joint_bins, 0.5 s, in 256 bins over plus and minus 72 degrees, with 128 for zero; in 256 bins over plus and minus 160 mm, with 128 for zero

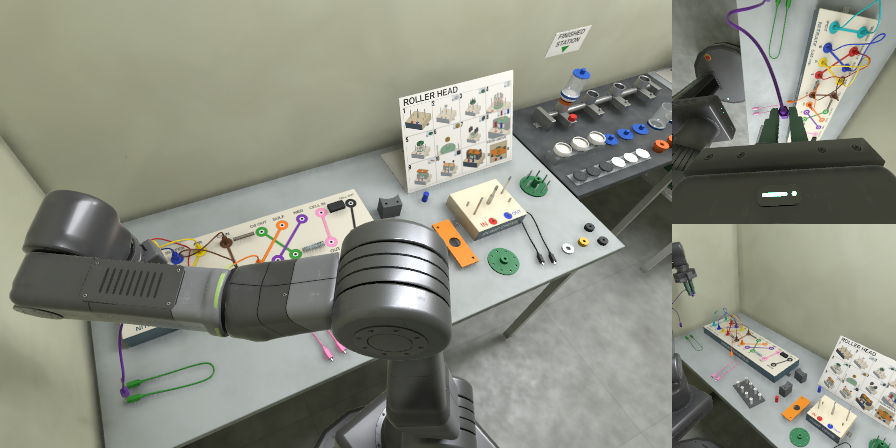R joints -46 26 69 -11 91 -43, 468 269 389, 7 -20 -98, 100 -1 7, 14. Torso joints 485. Base. Camera 58 265 1009, 45 -40 -80, -61 -79 5

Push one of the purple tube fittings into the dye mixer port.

135 116 129 137 128 123 1 128 128 128 128
